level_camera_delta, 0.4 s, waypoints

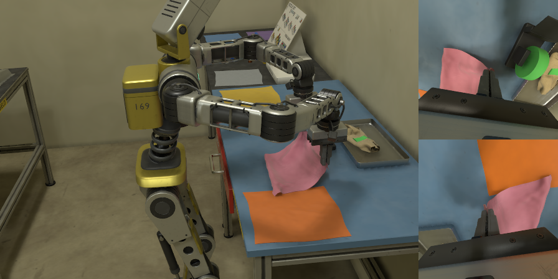R 321 749 1327, -1 100 4, -99 0 -17, 2. L 287 728 1536, 1 100 -5, 99 0 17, 2. Base. Camera 1713, -3 44 90, 100 6 0

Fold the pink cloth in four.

R496455502499501500498 L502465507500502500498 B500500500
